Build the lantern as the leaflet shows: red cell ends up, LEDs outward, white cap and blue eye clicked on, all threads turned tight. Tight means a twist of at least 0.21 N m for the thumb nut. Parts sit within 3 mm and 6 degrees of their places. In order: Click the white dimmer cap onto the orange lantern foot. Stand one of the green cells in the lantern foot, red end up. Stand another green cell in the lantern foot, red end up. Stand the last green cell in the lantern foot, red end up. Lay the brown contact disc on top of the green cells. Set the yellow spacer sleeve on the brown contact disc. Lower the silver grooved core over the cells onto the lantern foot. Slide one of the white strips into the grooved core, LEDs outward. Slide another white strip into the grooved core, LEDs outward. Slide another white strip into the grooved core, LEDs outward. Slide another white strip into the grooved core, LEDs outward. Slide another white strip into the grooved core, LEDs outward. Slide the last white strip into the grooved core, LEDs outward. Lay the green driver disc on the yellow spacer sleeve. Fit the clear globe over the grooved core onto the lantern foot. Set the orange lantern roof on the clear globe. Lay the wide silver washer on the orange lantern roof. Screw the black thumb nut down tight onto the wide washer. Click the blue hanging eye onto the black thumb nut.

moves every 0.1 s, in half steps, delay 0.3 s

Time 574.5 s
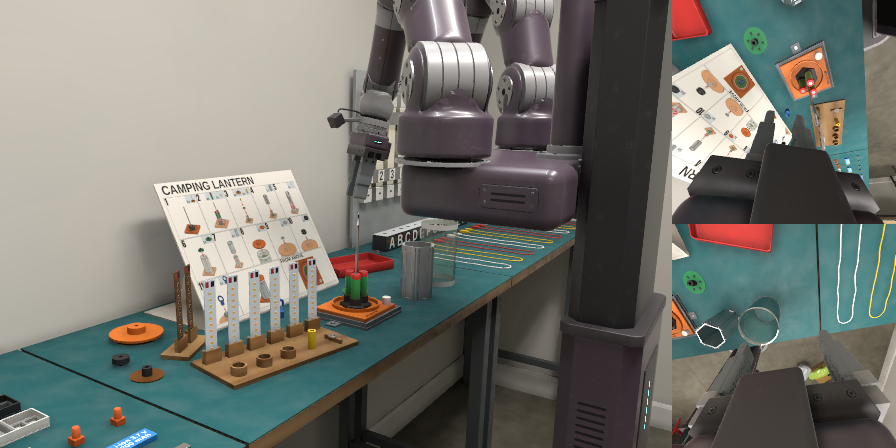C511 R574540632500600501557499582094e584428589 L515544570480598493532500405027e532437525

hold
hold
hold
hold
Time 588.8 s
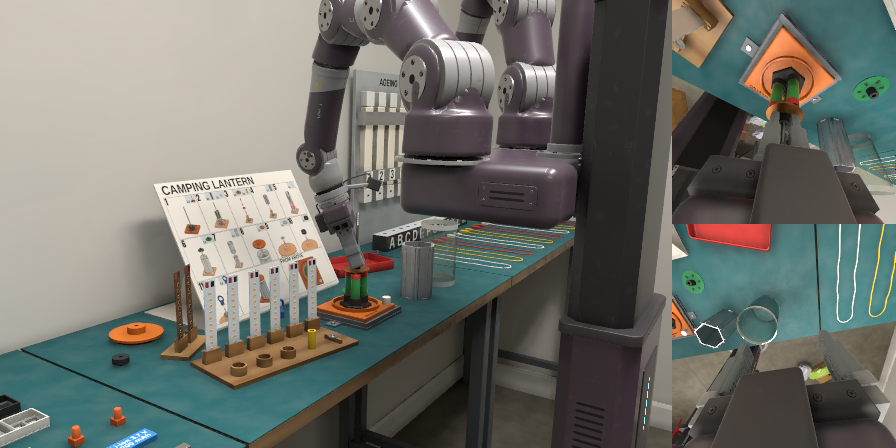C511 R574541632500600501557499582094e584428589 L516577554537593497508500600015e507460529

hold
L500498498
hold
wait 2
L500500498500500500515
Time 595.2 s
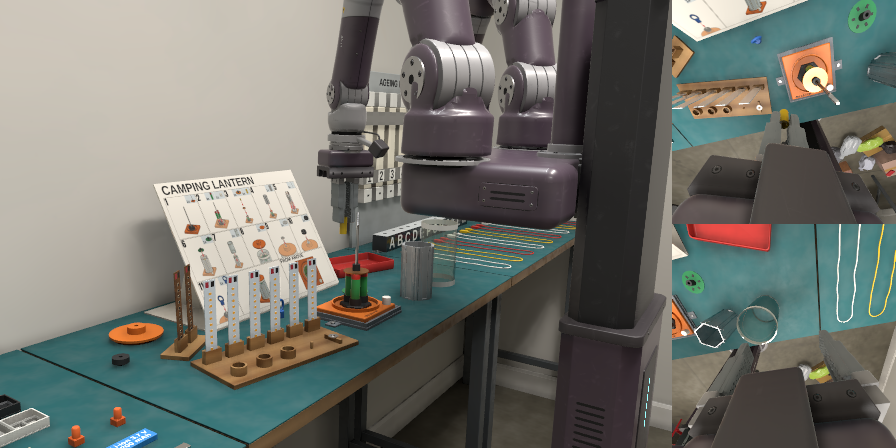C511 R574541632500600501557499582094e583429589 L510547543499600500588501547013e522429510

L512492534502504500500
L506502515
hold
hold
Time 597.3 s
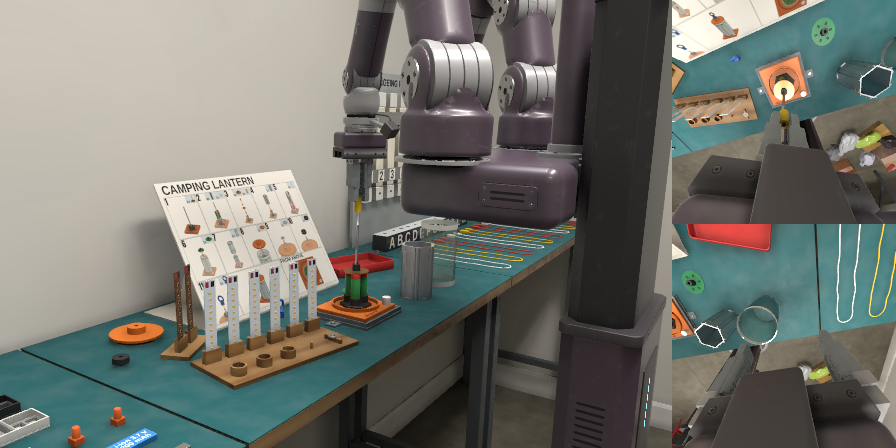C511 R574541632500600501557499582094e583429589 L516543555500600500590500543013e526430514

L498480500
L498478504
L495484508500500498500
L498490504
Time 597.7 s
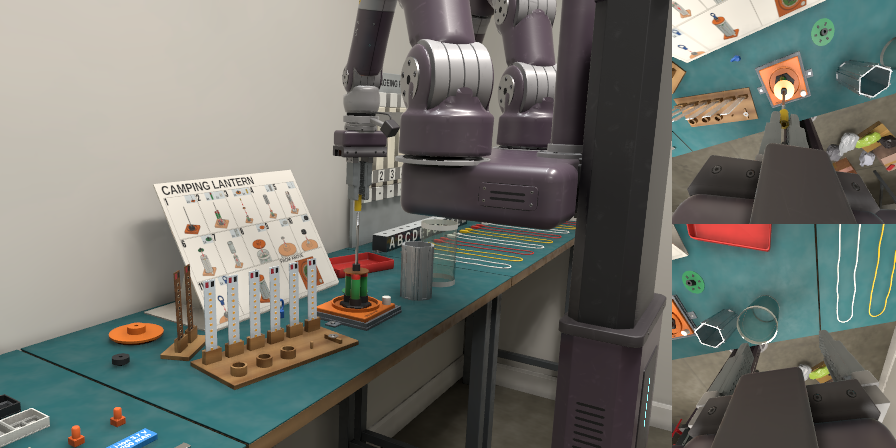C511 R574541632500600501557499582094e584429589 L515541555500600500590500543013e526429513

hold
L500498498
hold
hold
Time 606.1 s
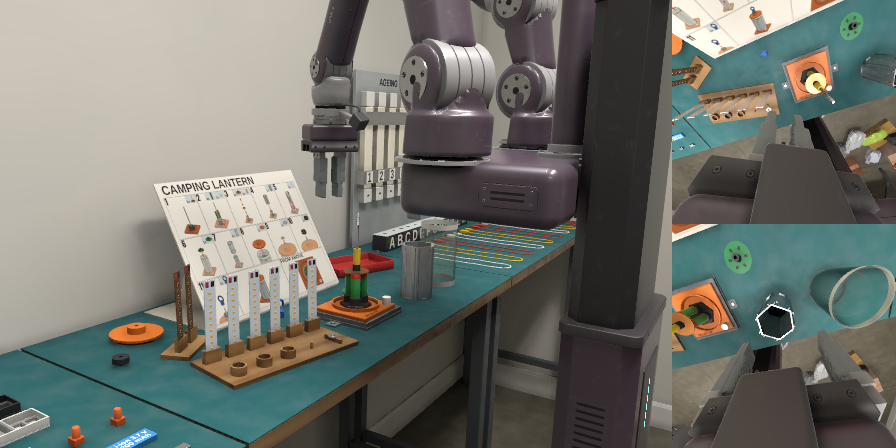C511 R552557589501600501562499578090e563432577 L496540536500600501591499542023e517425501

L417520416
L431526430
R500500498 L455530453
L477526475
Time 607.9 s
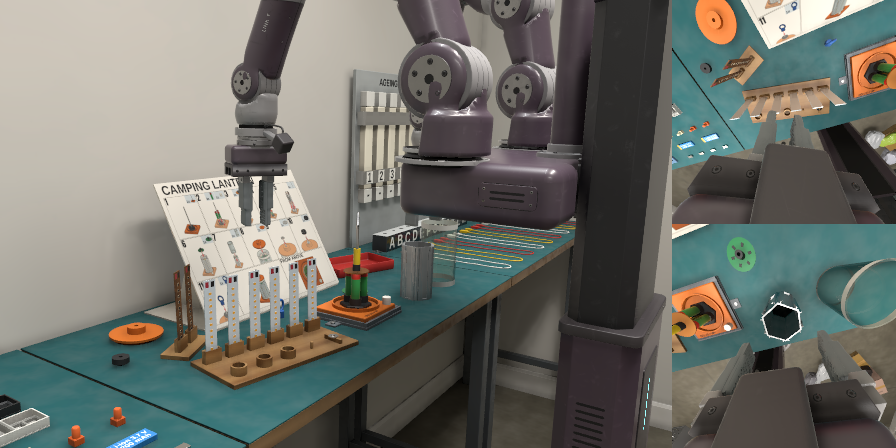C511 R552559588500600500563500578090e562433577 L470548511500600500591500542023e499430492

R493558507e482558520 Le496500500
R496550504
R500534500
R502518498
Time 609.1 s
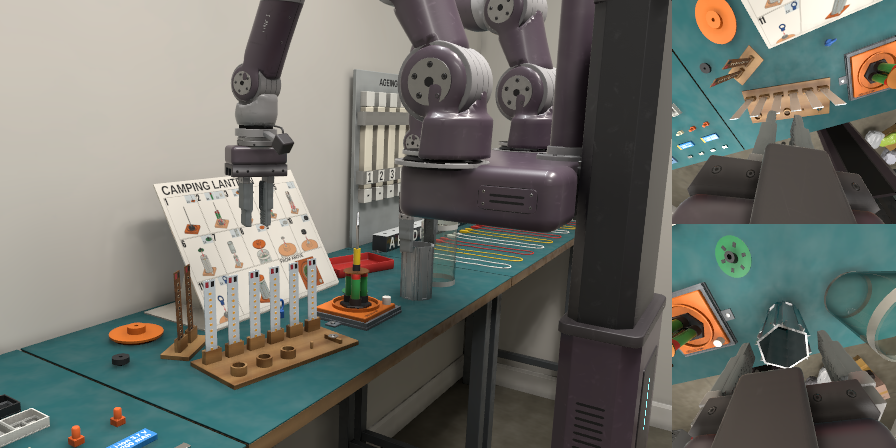C511 R550574590500600500562500578087e557447581 L470548511500600500591500542023e499430492

R502496498500500500490
R502480498500498500490e495482506 Le498500500
R500458498500496500500e495460506 Le500500500
R498430498500492500500
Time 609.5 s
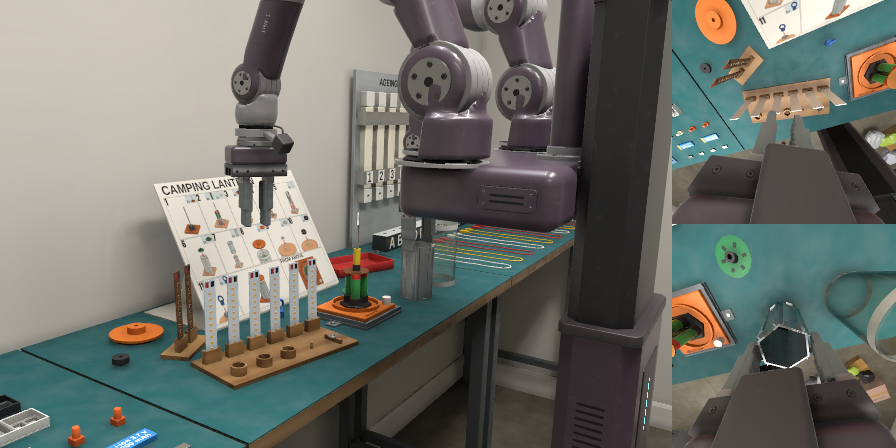C511 R549574590500600500562500578071e557447581 L470548512500600500591500542023e499430492

R497406494500488500500
R489386487500480502500
R482378478500476500500
R473382469500472500500
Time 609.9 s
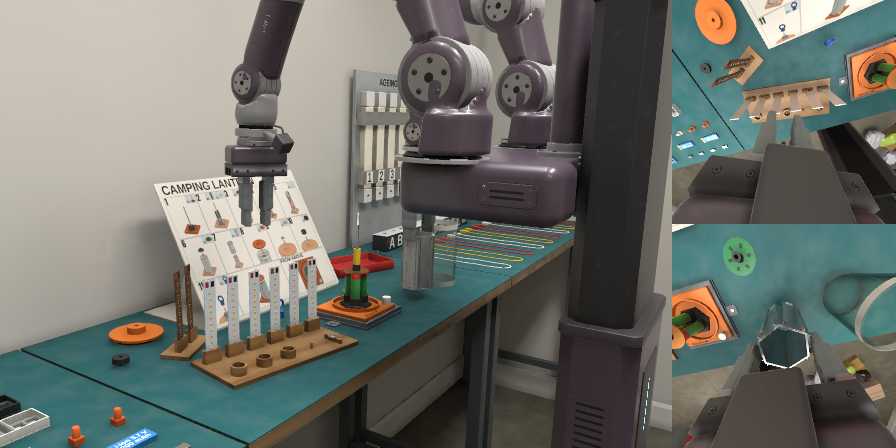C511 R549563590500600500559500581071e560434577 L470548512500600500591500542023e499430492

R463386458498470500500e547438425 Le502500500
R448402444498468500500
R435414432500468502500
R427432419500470502500
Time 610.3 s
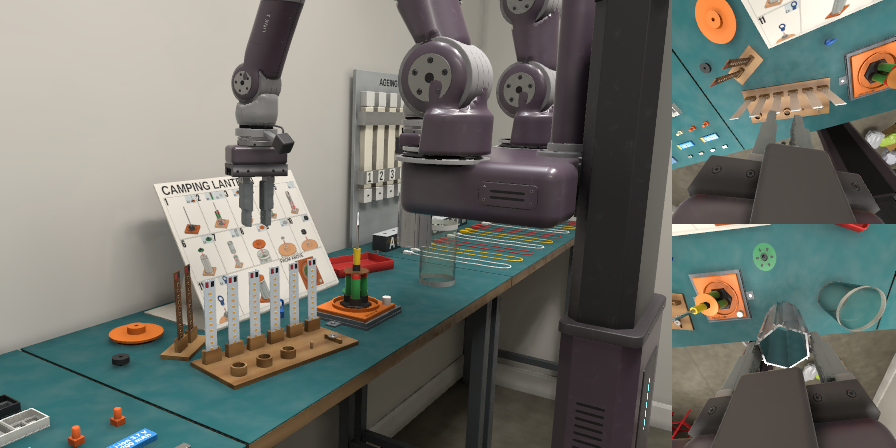C511 R545537584500600501543499590071e572418560 L470548511500600500591500542023e499430492

R421448415498472502500
R420464410498476502500
R423480415498480502500
R448520442498486502500
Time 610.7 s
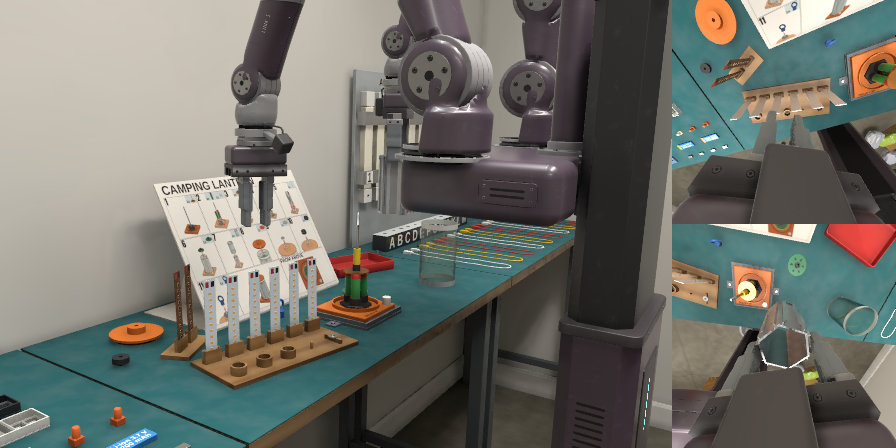C511 R530521569500600501521499598071e574413550 L470548511500600500591500542023e499430492

R475560471
R493580491500498502500
R500584498
R504586498
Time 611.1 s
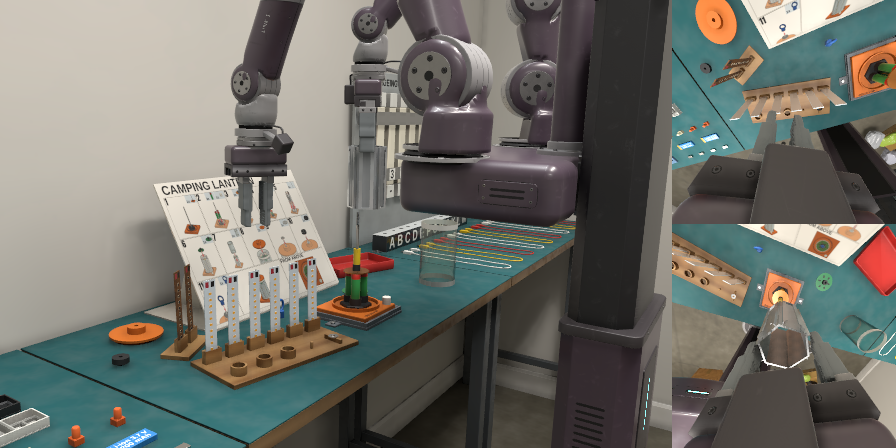C511 R516521554500600500508500600071e564417548 L470548511500600500591500542023e499430492

R504582498
R502564498
R502544500
R502522500
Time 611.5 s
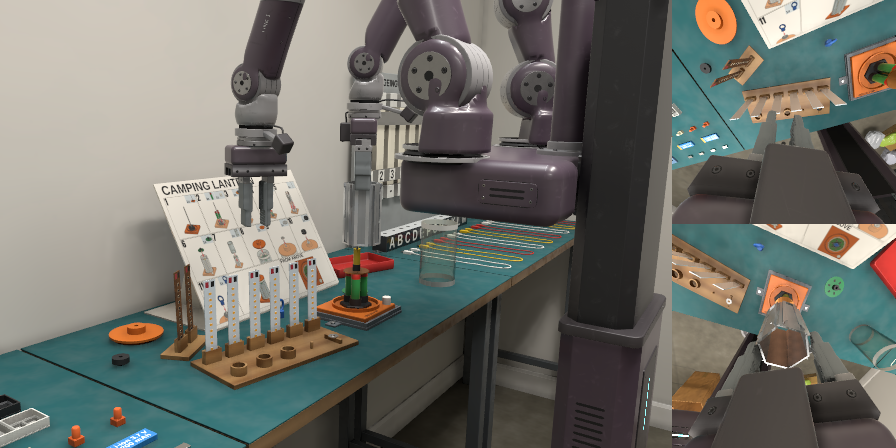C511 R516540554500600500508500600071e552425549 L470548511500600500591500542023e499430492

hold
hold
hold
hold
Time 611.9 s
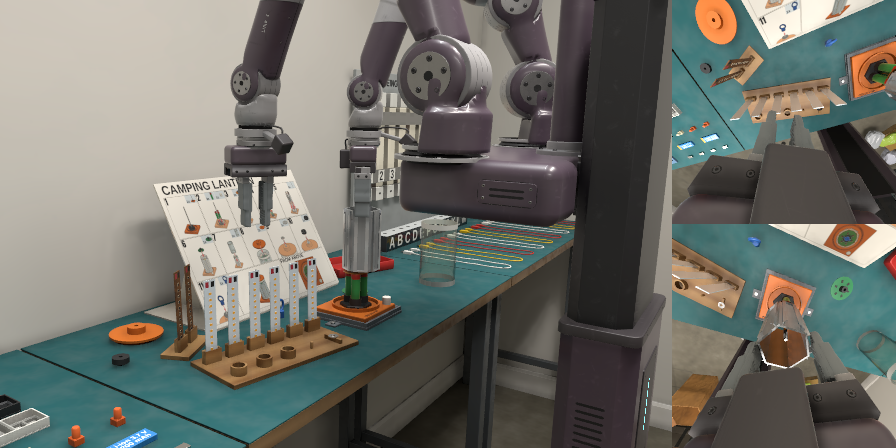C511 R516549554500600500508500600071e547429549 L470548511500600500591500542023e499430492

R494500503
R487506509
R491514507
R496524504500500500500
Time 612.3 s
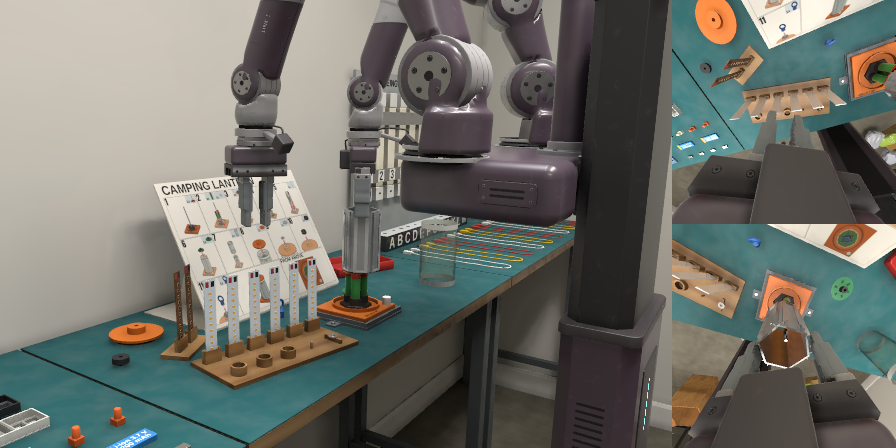C511 R515549554500600500508500600071e547430550 L470548511500600500591500542023e499430492

R502538500
R502546498
R502540498
R504528498
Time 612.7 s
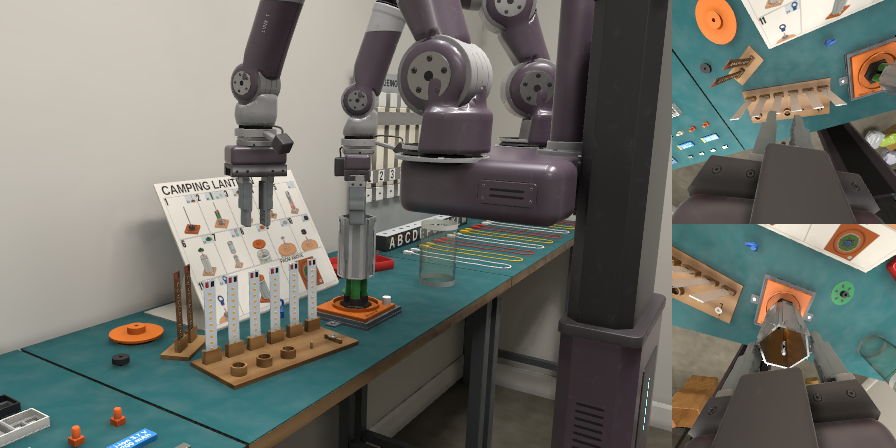C511 R514555555500600500508500600071e542434551 L470548511500600500591500542023e499430492

R502514500
hold
hold
R504496498
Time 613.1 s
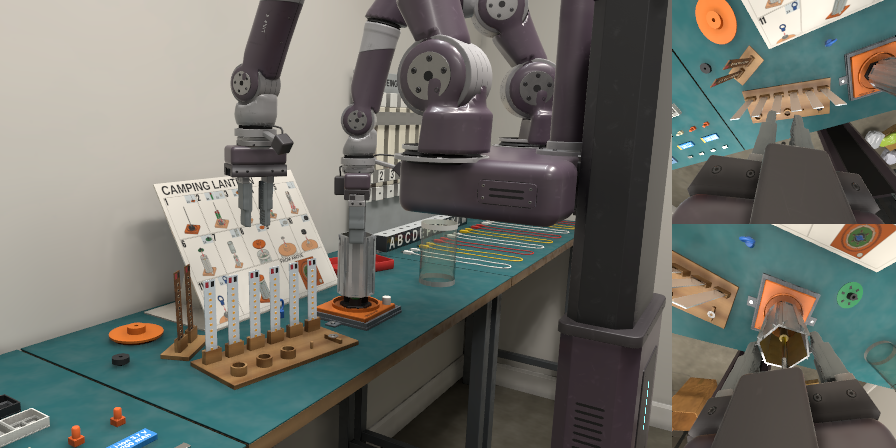C511 R513562555500600500508500600071e538440551 L470548511500600500591500542023e499430492

hold
R502502500
R502506500
R502506500 L502498500
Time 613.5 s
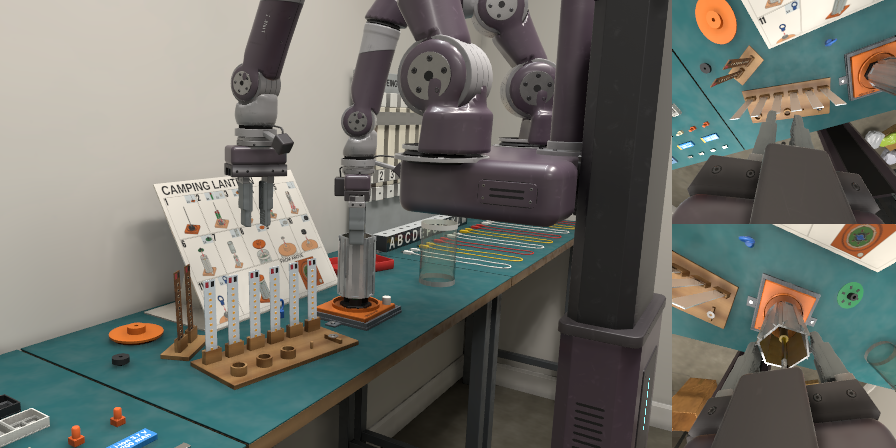C511 R514562555500600500508500600071e538440551 L470548511500600500591500542023e499430492

R502506498
R502508498
R502508498
R502508500
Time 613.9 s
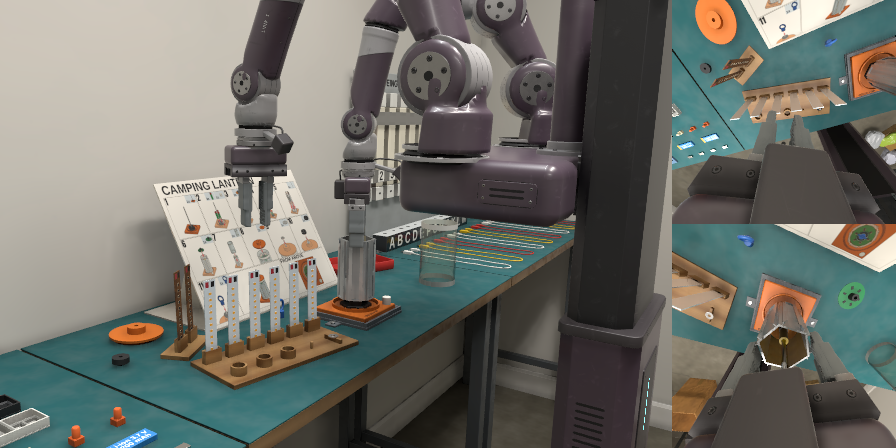C511 R514564555500600500508500600071e537441552 L470548511500600500591500542023e499430492

R502508500
R502508500
R502506500
R502506500
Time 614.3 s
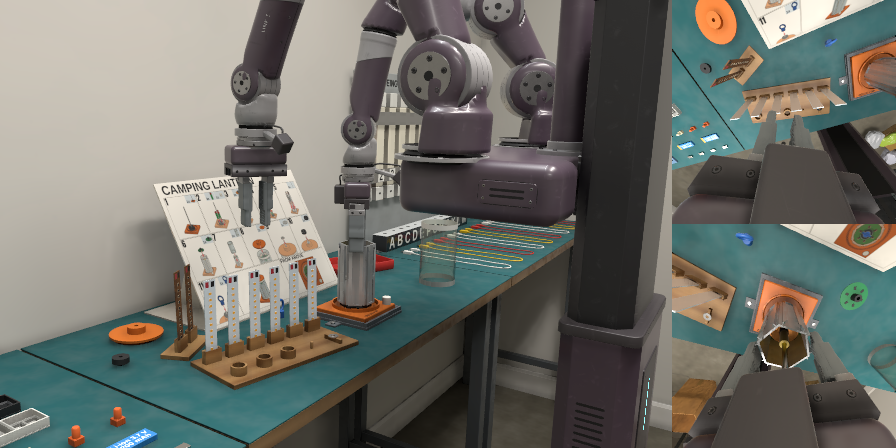C511 R514567555500600500508500600071e535443552 L470548511500600500591500542023e499430492

R502506498
hold
R502498500500500500500
hold
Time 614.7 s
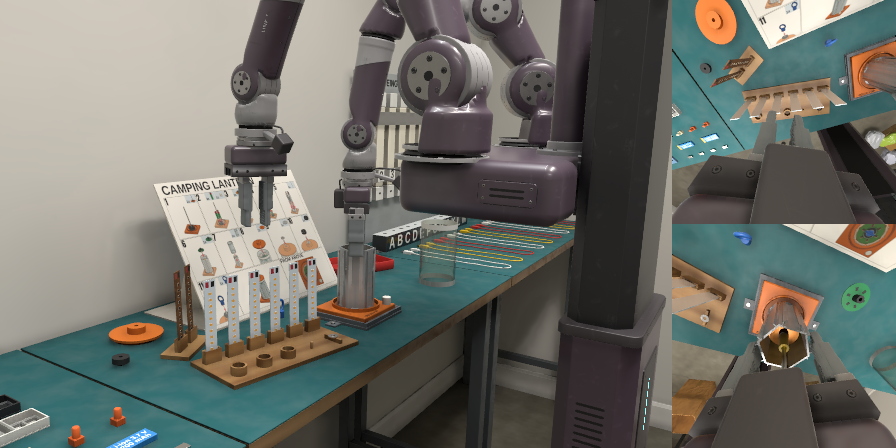C511 R514569555500600500508500600071e534445552 L470548511500600500591500542023e499430492

hold
hold
hold
hold
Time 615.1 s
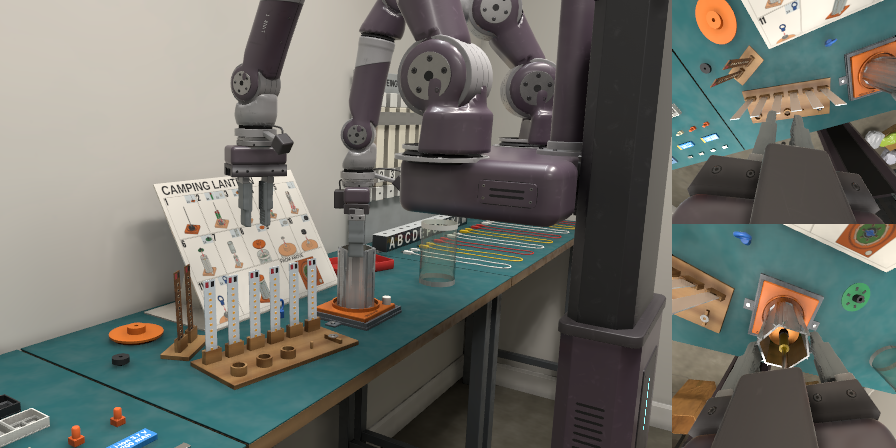C511 R514569555500600500508500600071e534445552 L470548511500600500591500542023e499430492

R502498498500500500510
R502498498498498500509
hold
R502500500500500500500
hold
R502490500 L497496492
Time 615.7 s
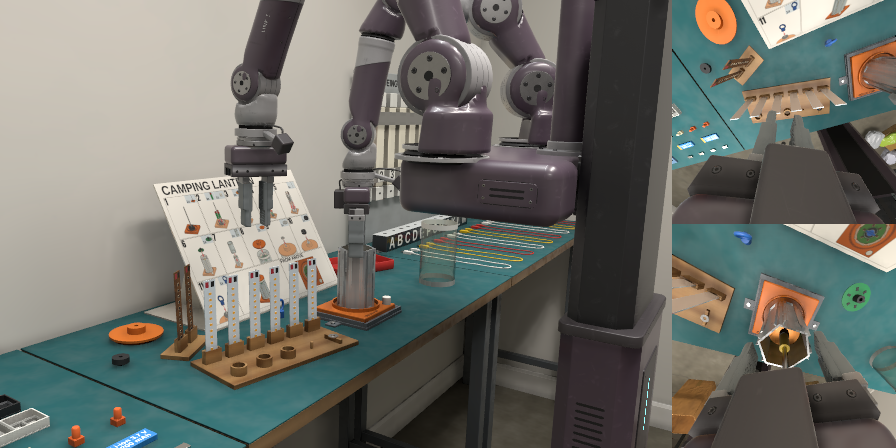C511 R514569555500600500507500600080e534445552 L470548511500600500591500542023e499430492

R502476500 L490494481
R495462487500490500500 L476492461
R481450468500472500500 L461488439
R469448450500456500500 L448484422
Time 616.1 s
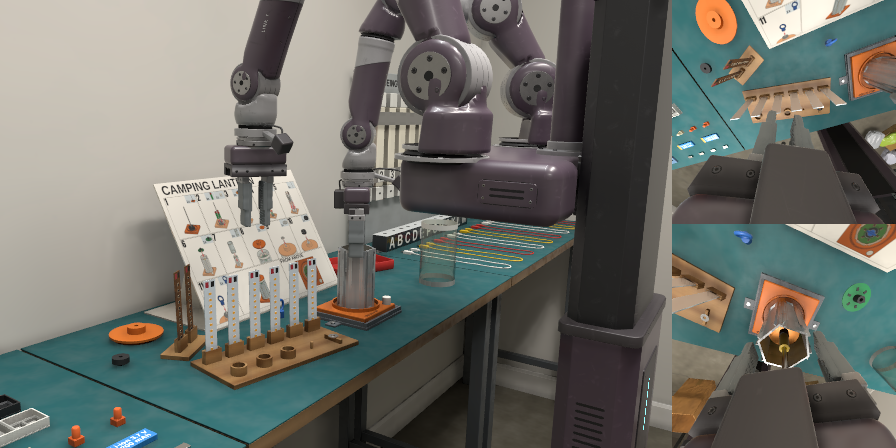C511 R513567555500600500508500600080e536443552 L469548510500600500591500542023e498430491

R459456437500444500500 L440484409
R455466431498438500500 L440490409
R457472431498436500500 L445500417
R457478433498440500500 L459508439
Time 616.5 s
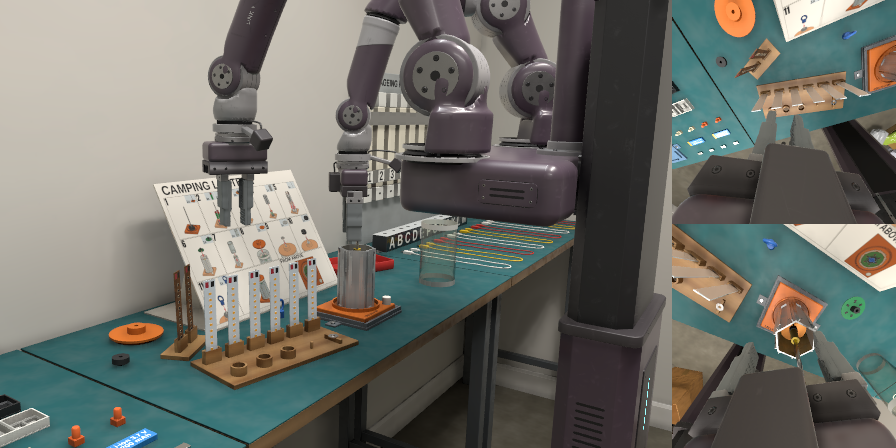C511 R508557547500600500483500599080e539437544 L460545497500600501591499542023e494429481

R459488435498448500500 L478516465
R468500448498462502500 L492514485
R481512470498478502500 L501506494
R493514487498490502500
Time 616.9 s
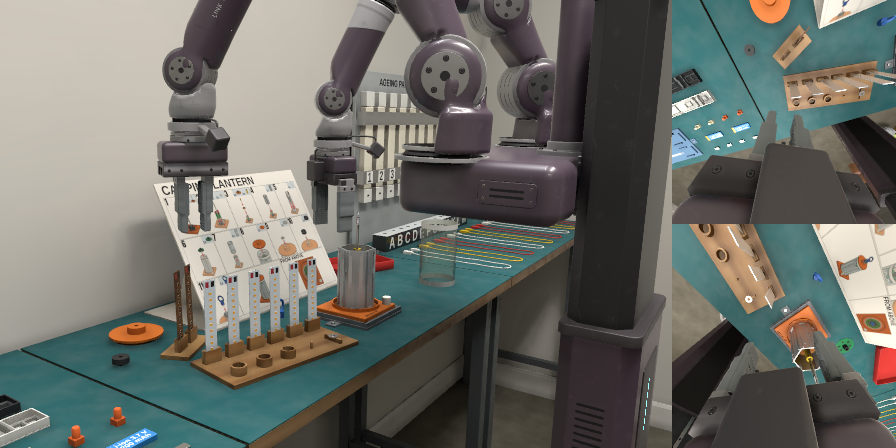C511 R498552532501600500441500581080e537437536 L449546481500600501591499542023e488432474

hold
hold
R502498500500500500500
hold
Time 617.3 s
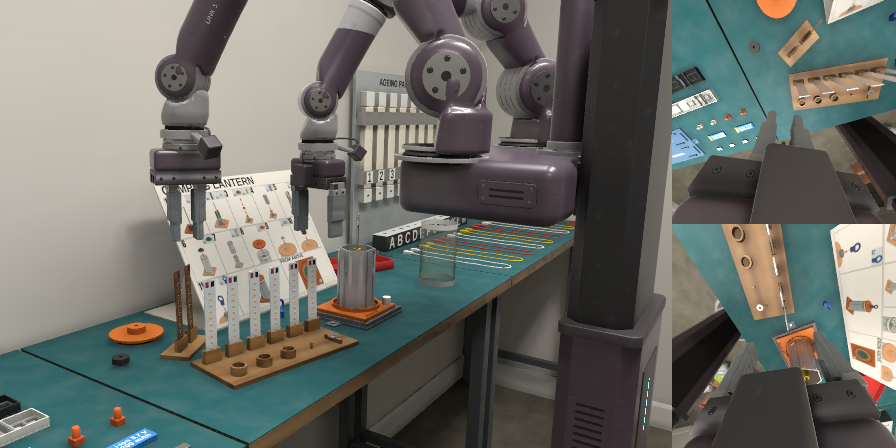C511 R494554526500600499429500571080e535440533 L448548480500600500591500542023e488433474

hold
hold
hold
R506498503 L504496502
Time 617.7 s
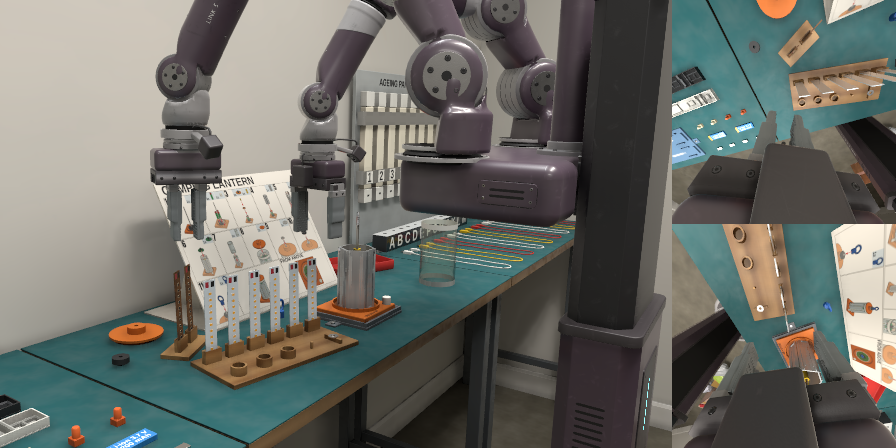C511 R494554526500600499429501571080e535440533 L448548480500600500591500542023e488433474

hold
L504498502
hold
hold
R498512500500500500460
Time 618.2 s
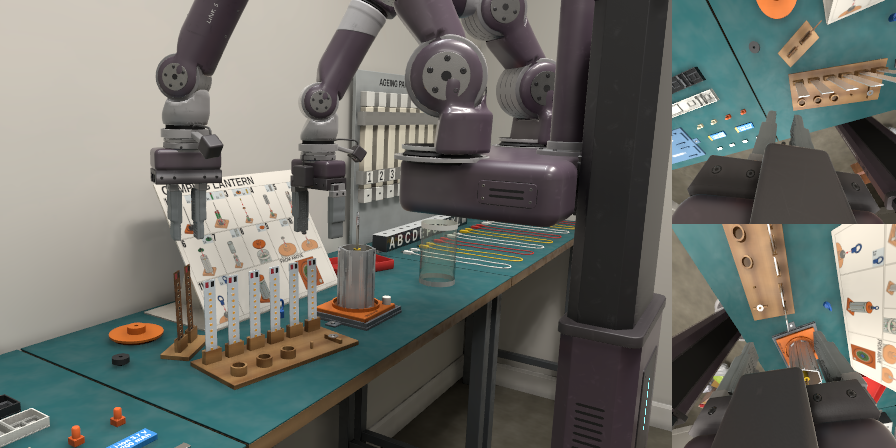C511 R495554526500600499429501571080e535440533 L448548480500600500591500542023e488433474

R492528497500498500460
R492546497500498500460
R494556499500500502472
R498552500
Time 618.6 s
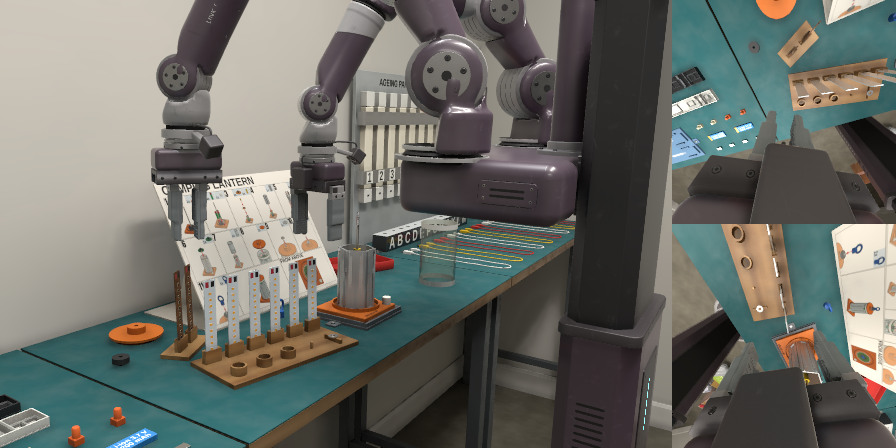C511 R493557526500600499429501570050e533443533 L448548481500600500591500542023e488433474

R500536500
R502518500
R504504500
hold
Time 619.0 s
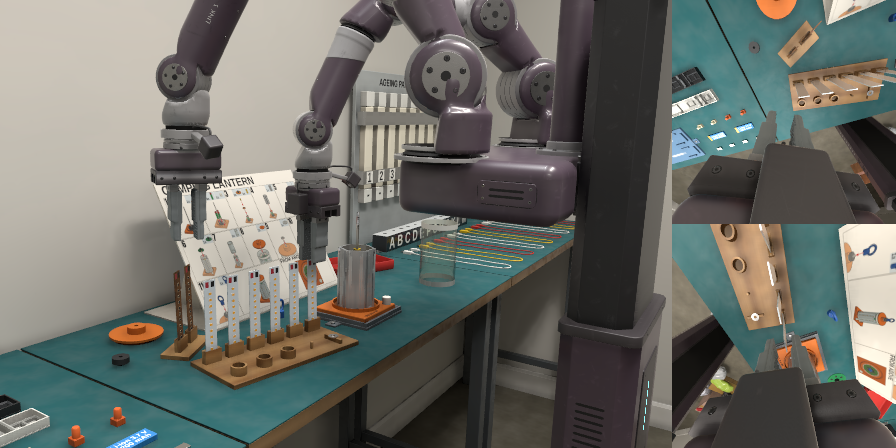C511 R492568525500600499429500570022e528451532 L448548481500600500591500542023e488433474

hold
R502498500500500500478
hold
hold
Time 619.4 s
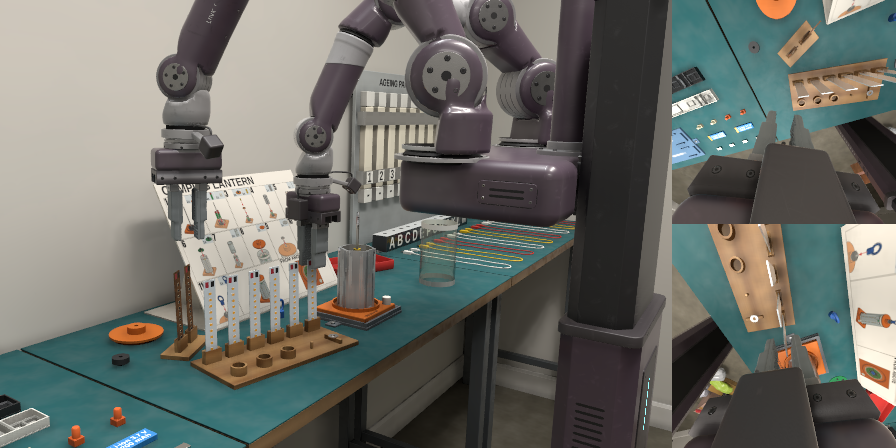C511 R492569525500600499429500570022e528451532 L448548481500600500591500542023e488433474

hold
R502496500
R502482500
R504466502
R506450505500504500500
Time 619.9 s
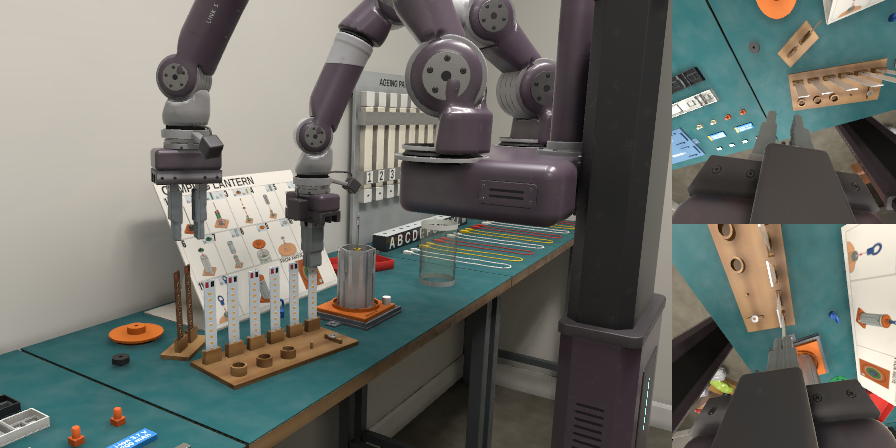C511 R492568525500600499429500570000e528451532 L448548481500600500591500542023e488433474

R511440509500512500500
R527426525502534500500
R544416541502556500500
R554414552500568498500
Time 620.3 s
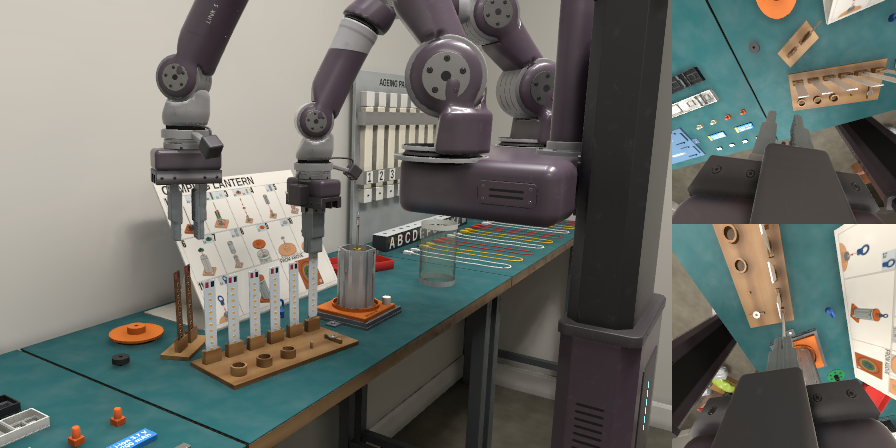C511 R493559526500600499432500573000e532444533 L448548480500600500591500542023e488433474

R558422555500572498500
R560428557500572498500
R558438557500562498500
R547464546502544498500
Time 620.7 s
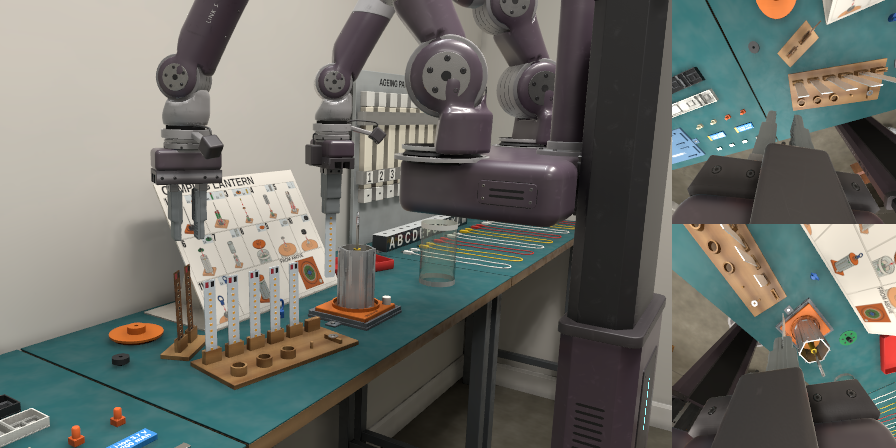C511 R503541536499600499472500596000e546428540 L448548481500600500591500542023e488433474

R533492528502524498500
R517502514500512498500
R506502505
hold
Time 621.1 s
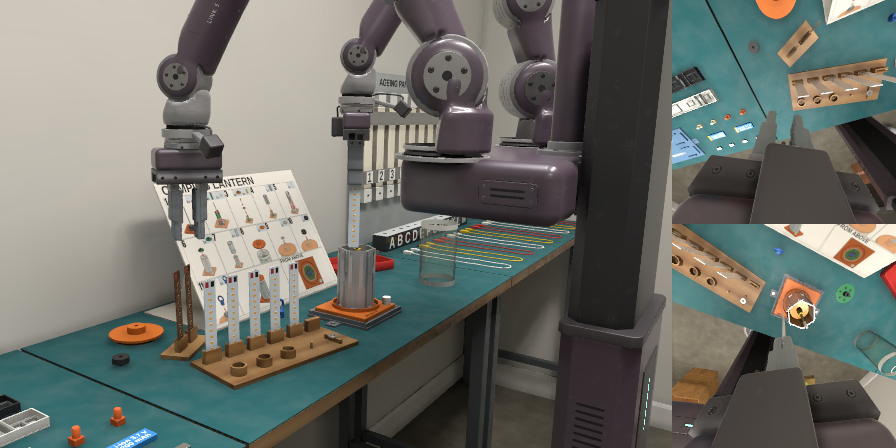C511 R513533546499600500505500600000e556421545 L448548481500600500591500542023e488433474

hold
hold
R502502500502502500500
R500508502
R498510502500504500500
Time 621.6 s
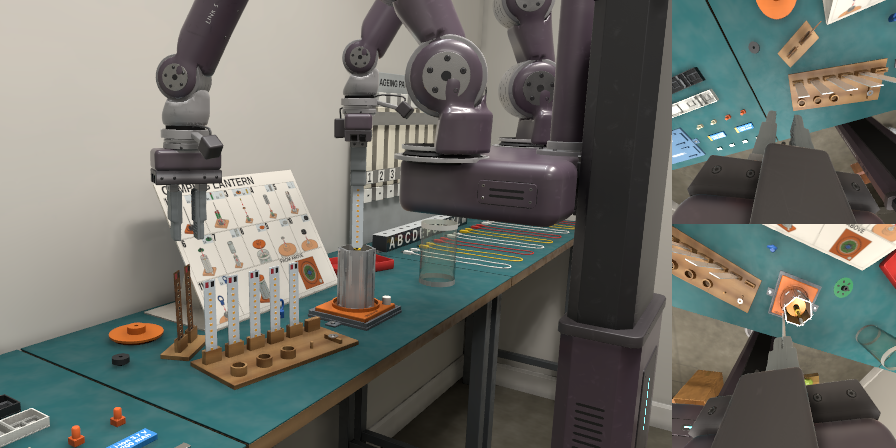C511 R513534546500600500507500600000e556421545 L448548481500600500591500542023e488433474

R500510500
R504510500
R506508505
R503506506
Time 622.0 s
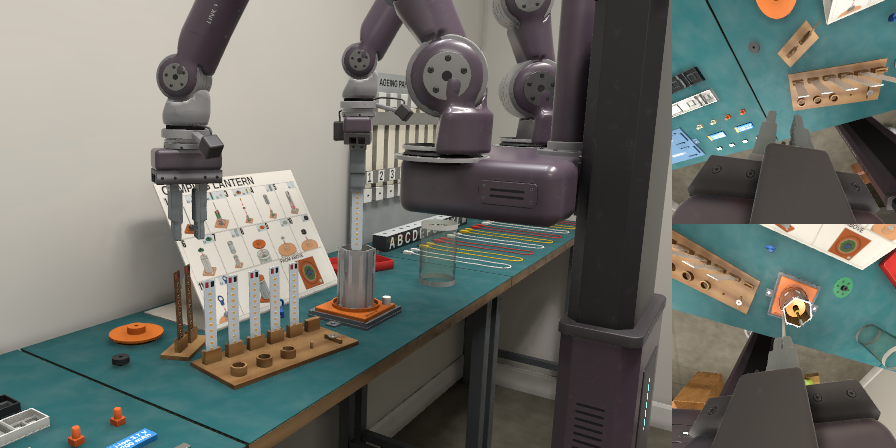C511 R512536546500600500509500600000e554423545 L448548481500600500591500542023e488433474

R504506504
R504508502
R502510500
R502510500
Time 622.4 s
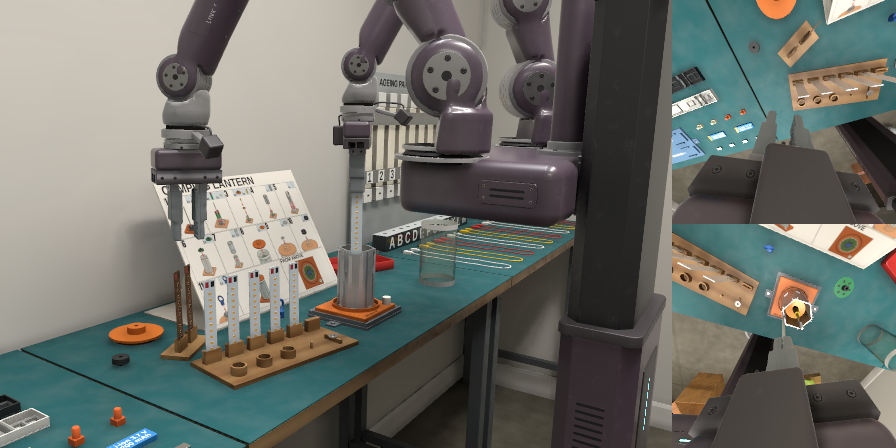C511 R513537547500600500510500600000e553424545 L448548480500600500591500542023e488433474

hold
hold
hold
R504514500
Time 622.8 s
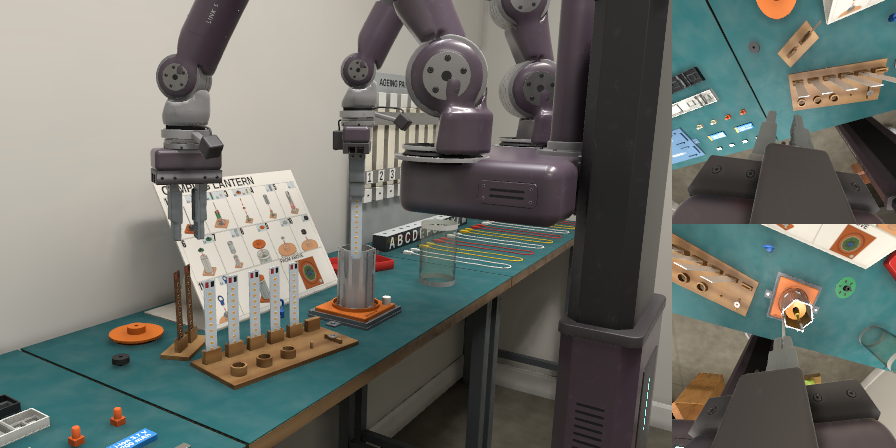C511 R513540547500600500510500600000e552425545 L448548480500600500591500542023e488433474

R502534500
R502560500
R502578502
R504582500
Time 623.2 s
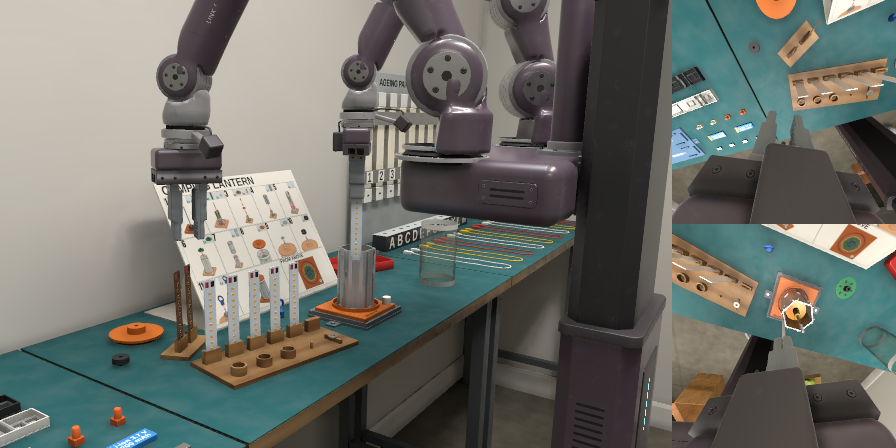C511 R513542547500600500509500600000e549427545 L448548480500600500591500542023e488433474

R504576500
R504554500502498502500
R504534500
R504514500
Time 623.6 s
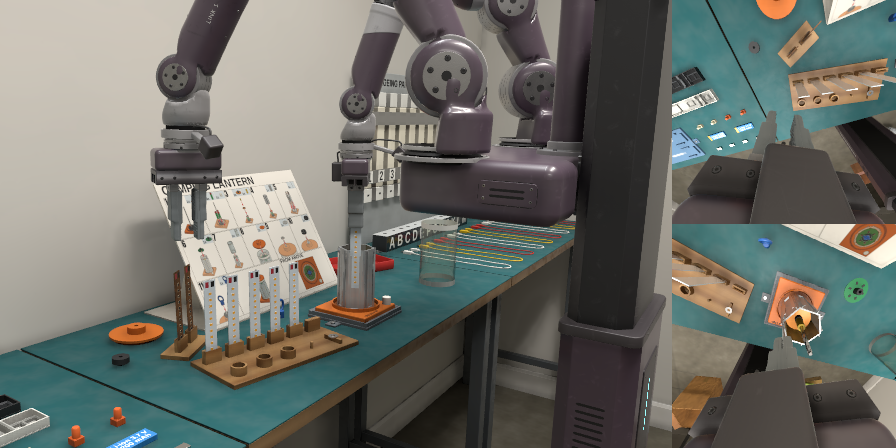C511 R512559547501600500509500600000e539438546 L448548481500600500591500542023e488433474

R504504502500500500500
hold
hold
R502498500
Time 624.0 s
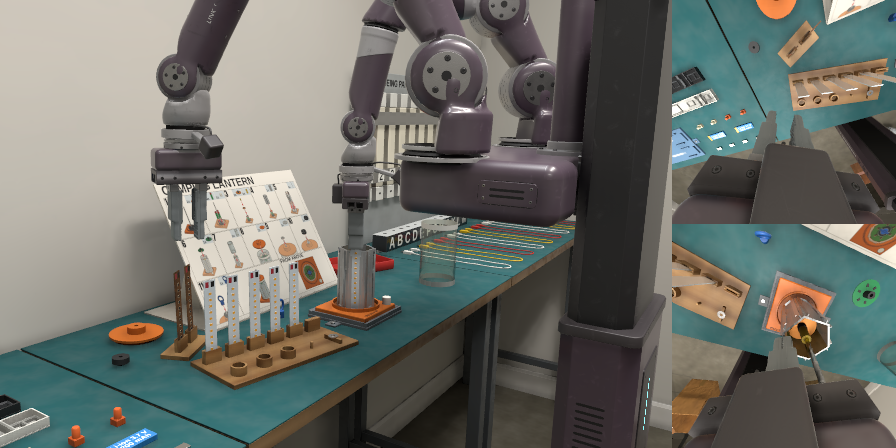C511 R513565547500600500509500600000e536442546 L448548480500600500591500542023e488433474

hold
hold
hold
R502500502500500502514
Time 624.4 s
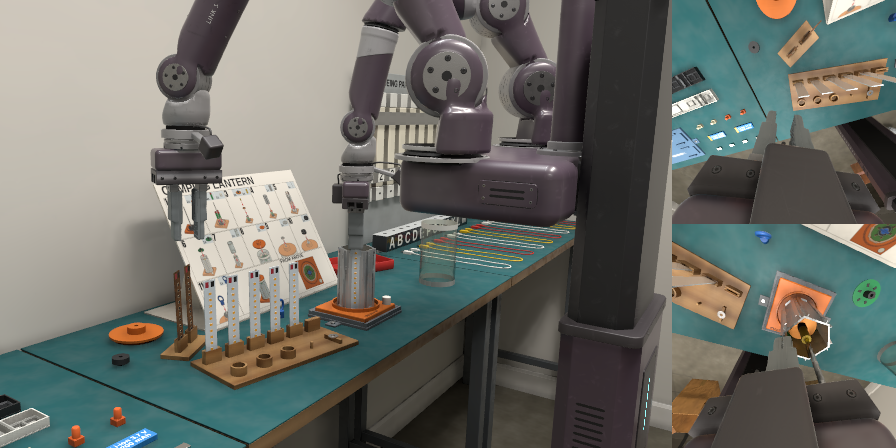C511 R513565547500600500509500600000e536442546 L448548481500600500591500542023e488433474

hold
R502498500500500500500
R504498500
R504498500
R504486500 L511498509500504500500
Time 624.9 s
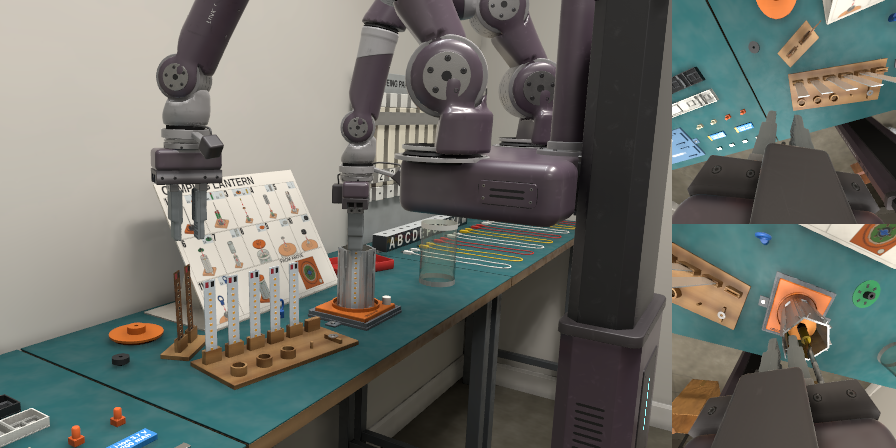C511 R512565547500600500509500600014e536442546 L448548481500600500591500542023e488433474

R502470500 L522498521500512500500
R502448500 L536496536500526500500
R504428500 L550496554500540500500
R504418500 L561498563500552500500
